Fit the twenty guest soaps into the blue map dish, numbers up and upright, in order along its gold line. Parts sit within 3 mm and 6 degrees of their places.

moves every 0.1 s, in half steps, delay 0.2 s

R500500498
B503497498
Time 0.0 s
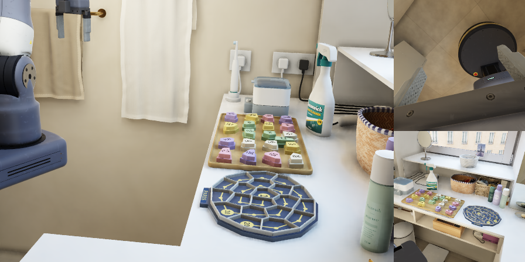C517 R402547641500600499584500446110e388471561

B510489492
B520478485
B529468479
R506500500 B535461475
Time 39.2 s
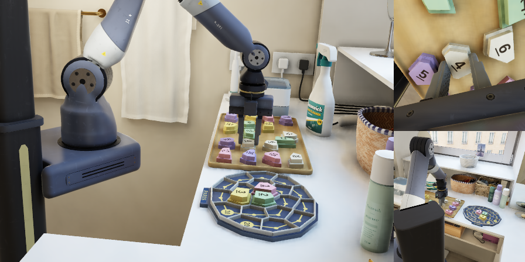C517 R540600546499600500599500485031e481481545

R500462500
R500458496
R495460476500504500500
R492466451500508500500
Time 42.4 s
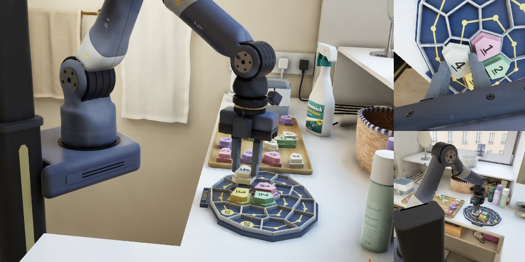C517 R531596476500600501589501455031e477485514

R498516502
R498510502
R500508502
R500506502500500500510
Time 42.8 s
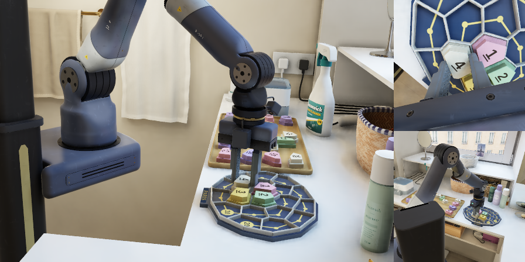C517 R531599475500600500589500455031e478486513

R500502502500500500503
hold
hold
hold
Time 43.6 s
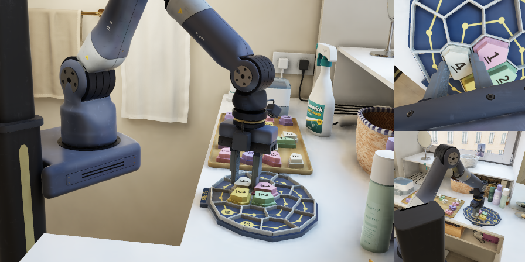C517 R531600476500600500589501455034e479487513

R497454527500496498500
R496462553500492500500
R495470577500490502500
R493478592500488500500
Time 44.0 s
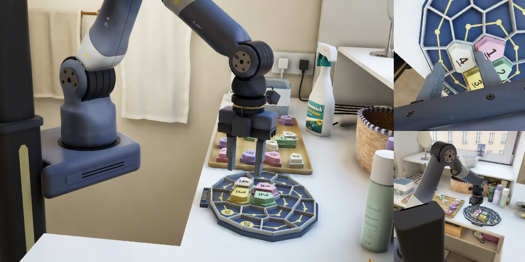C517 R530590483500600500591500459049e474482518

R492484598500486500500
R492490600500486500500
R494494599500486500500
R494498597502488500500
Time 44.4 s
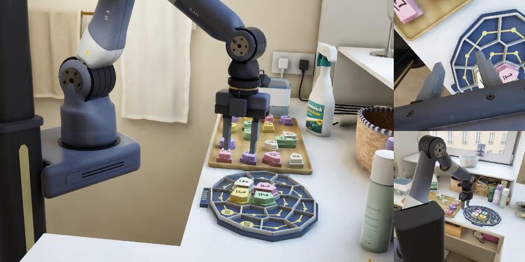C517 R529588501500600500594500467049e469477529

R494500595502488500500
R494502597500486500500
R492506598500486500500
R492508598502486500500
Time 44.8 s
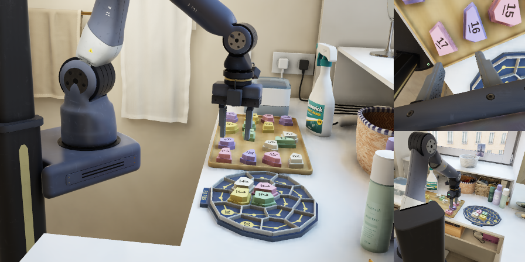C517 R527588525500600499598500478049e465474537

R493512592502486500500
R494516583502488502500
R497518561502490502500
R498514536502492500500
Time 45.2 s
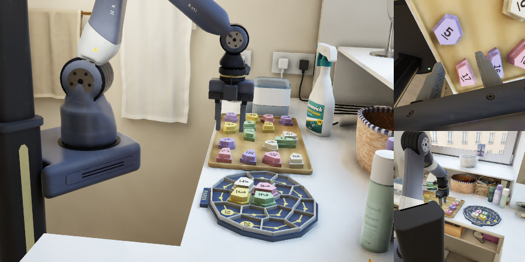C517 R526591544500600500599500488049e465474544

R498508516
hold
R500500500500500500500
R500498500
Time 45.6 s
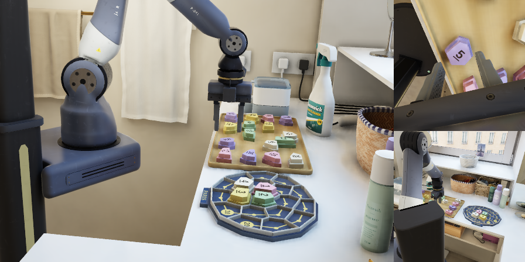C517 R526593547500600500600500490049e467474546

hold
hold
hold
R500500498
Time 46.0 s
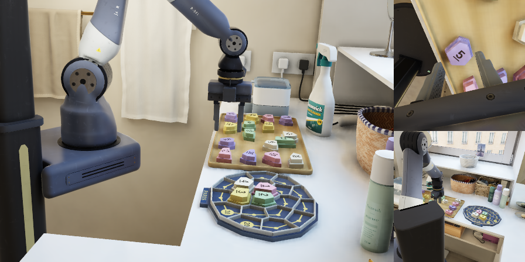C517 R526592548500600500600500490049e466474546

hold
R500500498
hold
hold
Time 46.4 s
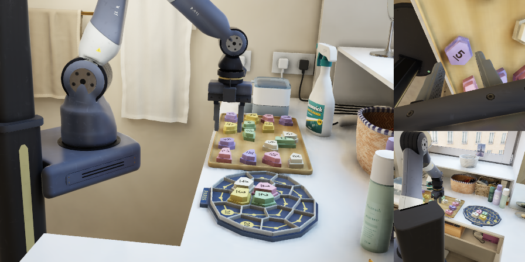C517 R526592547500600500600500490049e467474546

hold
R498520500
R498538502
R498538502
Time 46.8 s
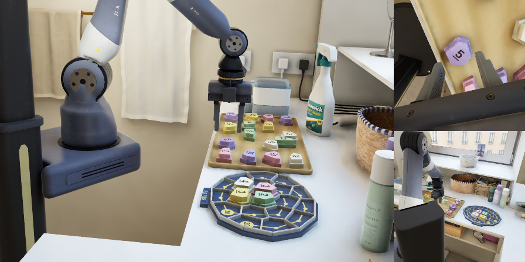C517 R526594547500600500600500490049e468475546

R500526500
R500514500
hold
hold
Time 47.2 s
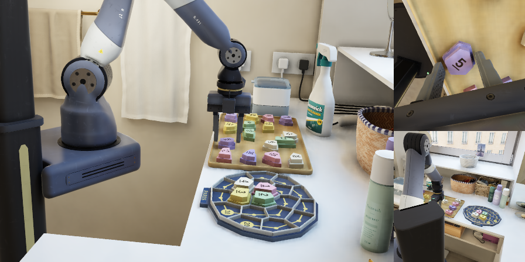C517 R526600548500600500600500490049e473477546

R498498498500500500485
hold
R500500500
hold
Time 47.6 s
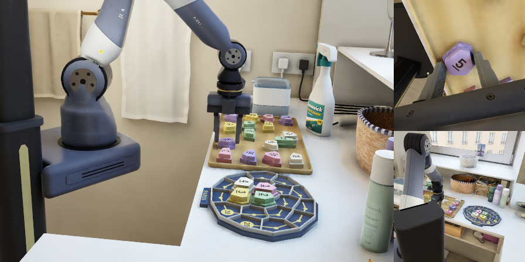C517 R526600547500600500600500490037e472477546

hold
R498500500500500500495
hold
hold
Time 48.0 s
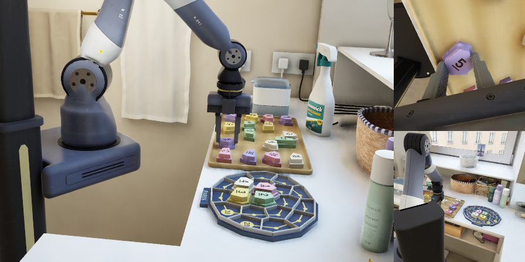C517 R526600547500600500600500490036e472477546

R500500500
R500498500
R500488500
R500474500
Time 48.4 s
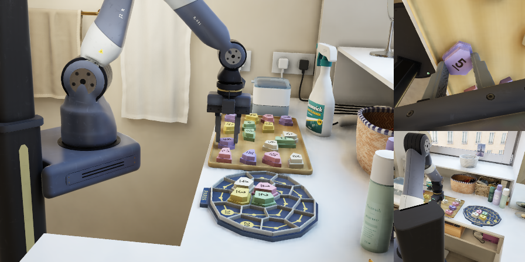C517 R526600548500600500600500490036e472477546

R500464500
R501460494
R507458473500506500500
R512462446500514500500
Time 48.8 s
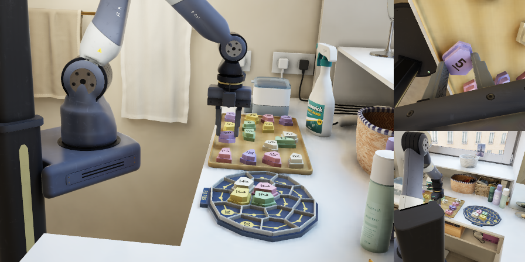C517 R526592546500600500599500490036e467475545

R517470421500518500500
R521482405500520500500
R524490398498522500500
R524494398498522500500
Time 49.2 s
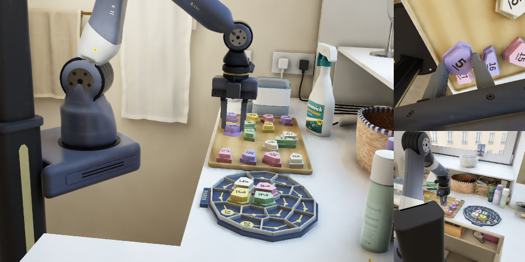C517 R530587529500600501597500476036e466474540

R522498397498522500500
R522504397498522500500
R522508399500520500500
R524510398500522498500
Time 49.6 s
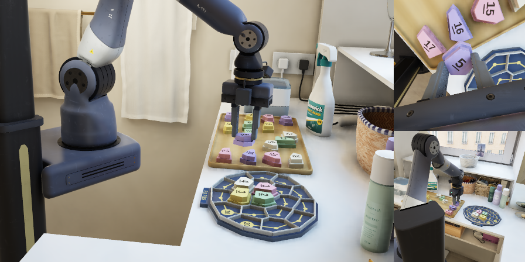C517 R535587506499600500592501460036e471477531

R521514405498522498500
R518518415498520500500
R513518438498518500500
R509516461500514500500
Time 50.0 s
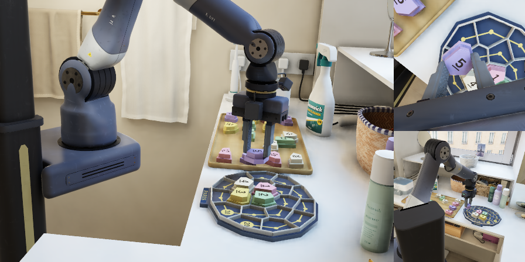C517 R539589488500600501585500448036e478483521

R504508481500508500500
hold
hold
hold
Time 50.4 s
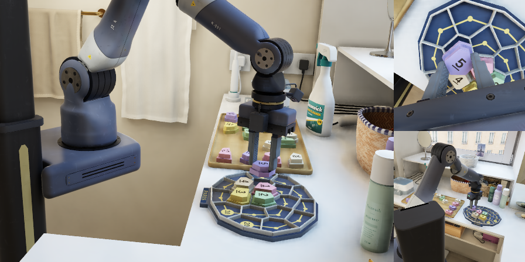C517 R540592483500600500581501442036e481486518

hold
hold
hold
R499500504
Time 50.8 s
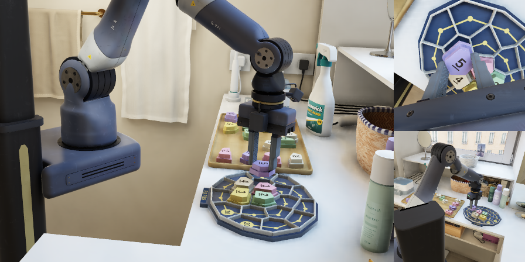C517 R540592483500600500581501442036e481486518

hold
hold
hold
R498514502
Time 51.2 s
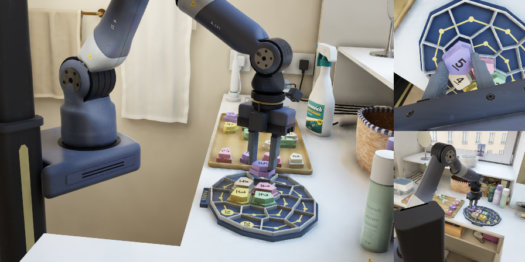C517 R540592483500600500581501442036e481486518

R498528502
R500530500
R500522500
R498514500
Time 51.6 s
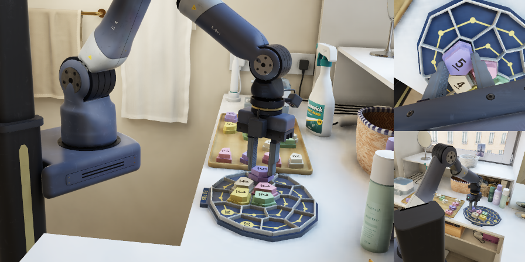C517 R540597483500600500581501442036e483487517

R498510502
R500508502
R500506502500500498510
R500502502500500498507
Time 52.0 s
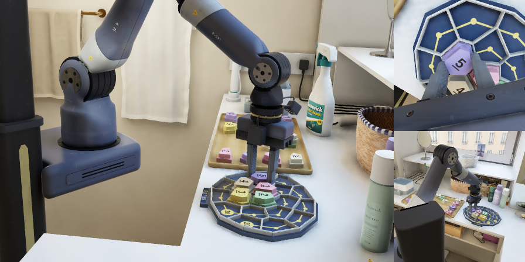C517 R540599483500600500581501442036e484488516

R498502502500500500500
hold
hold
R500498500
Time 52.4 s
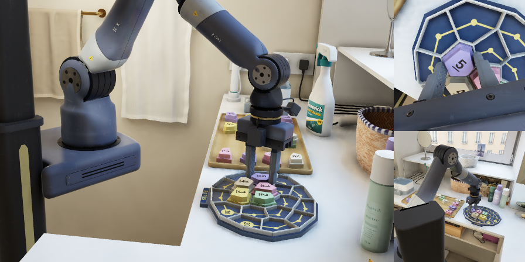C517 R540600483500600500581500442043e484488516

hold
hold
hold
R498478500
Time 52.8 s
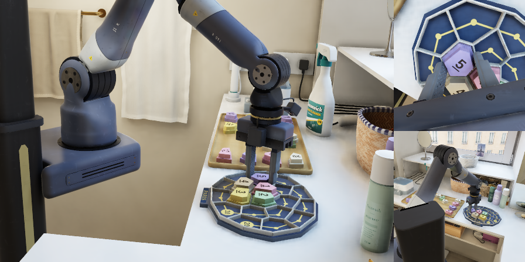C517 R540600483500600500581500442043e484488516

R501458506500500500503
R505452526500498500500
R512460551500494500500
R517470574500492500500
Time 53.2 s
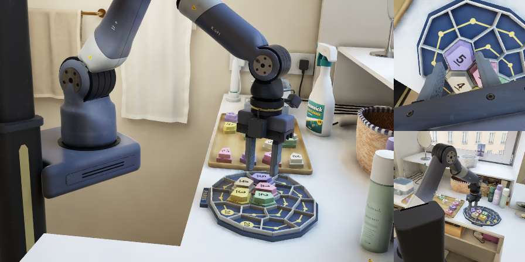C517 R541592487500600500582500443046e481486519

R521478592500492500500
R522486598500492500500
R524490600500490500500
R524498598502490500500
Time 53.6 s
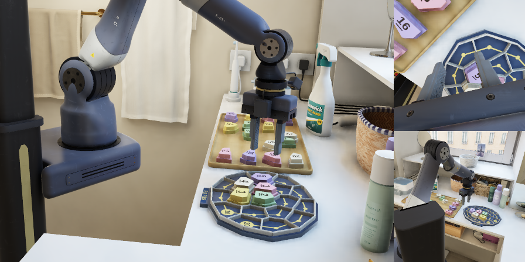C517 R546588507500600500586500448046e480482528

R524502600502492500500
R522504600500492500500
R522508600500492500500
R521514592502492500500
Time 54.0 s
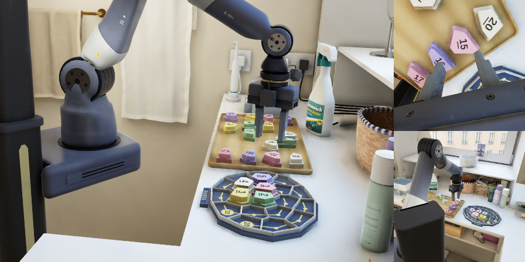C517 R551588525500600500588500453046e482482537

R520518584502490500500
R515516561
R509514537500494500500
R502508518
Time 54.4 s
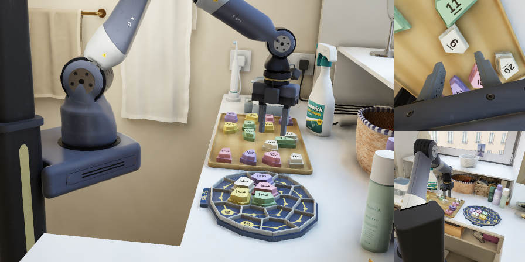C517 R555592544500600500591500459046e486485544

hold
hold
hold
hold
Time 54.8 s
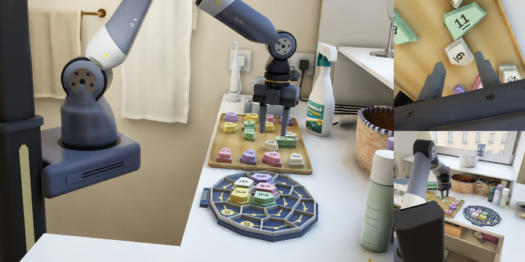C517 R555593545500600500592500460046e487485545

hold
R498498496
hold
hold
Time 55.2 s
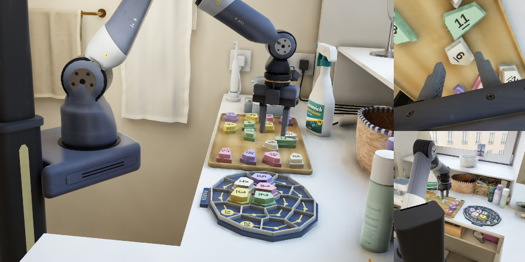C517 R555592545500600500592500460046e487485545

hold
R498518500
R498536502
R498538502
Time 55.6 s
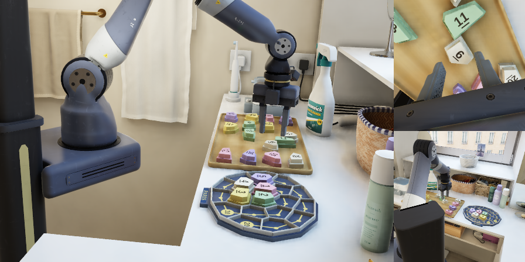C517 R555594545500600500592500460046e488486545

R498526500
R500512500
R500504500
hold
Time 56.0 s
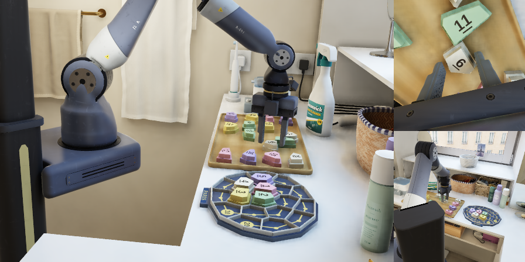C517 R555600545499600500592500460046e491488545

R498500500500502498484
hold
R498498500500500500500
hold
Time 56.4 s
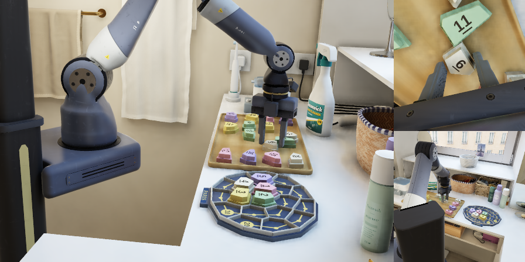C517 R555600545500600500591500460034e491488545

hold
R500498498500500500495
hold
hold
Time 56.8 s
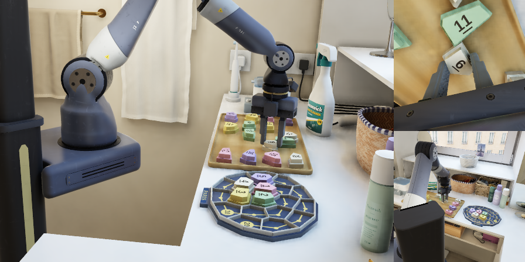C517 R555600545500600500592500460034e491488545

R498500500
R498498500
R500486500
R500474500
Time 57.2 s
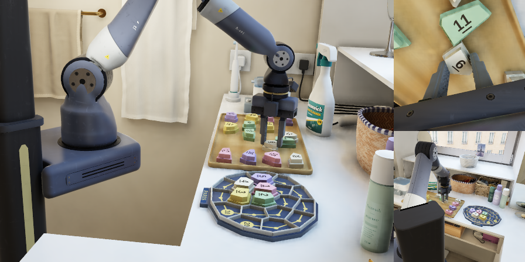C517 R555600545500600500592500460034e491488545

R498464500
R500456496
R497456472500502500500
R495464442500504500500
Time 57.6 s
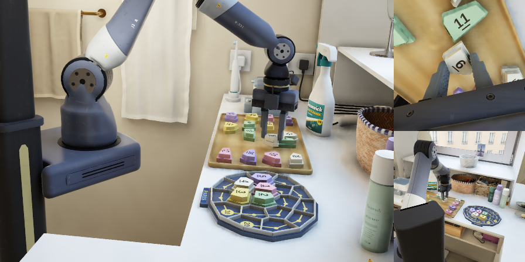C517 R555592544500600500592500460034e487485545

R493472414500508500500
R492480398500508500500
R491488392500508500500
R491494390500508500500
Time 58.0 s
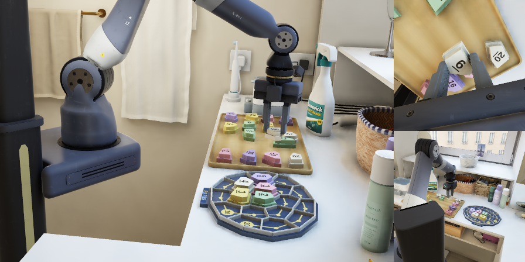C517 R554587528500600500590500456034e484483538

R491500390500508500500
R491502390498508500500
R491506390498508500500
R491510392498508500500
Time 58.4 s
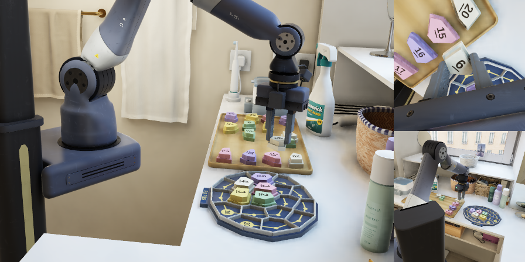C517 R552587501500600500586500450034e484485527

R492516400498508500500
R493518410498508500500
R494518432500508500500
R495514458500506498500
